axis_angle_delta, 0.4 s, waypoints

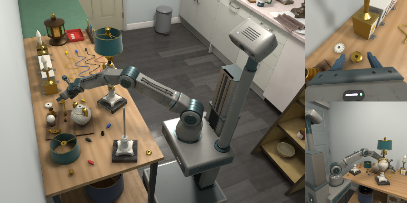R 699 -529 56, 49 -53 -70, -74 -68 0, 70. Base. Camera 659 859 1204, -29 -68 -67, -94 35 5

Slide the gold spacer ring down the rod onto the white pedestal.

position: 0.8 -0.8 -3.8; rotation: -0.96 -0.29 0.00 0.5
base: 0.0 0.0 0.0
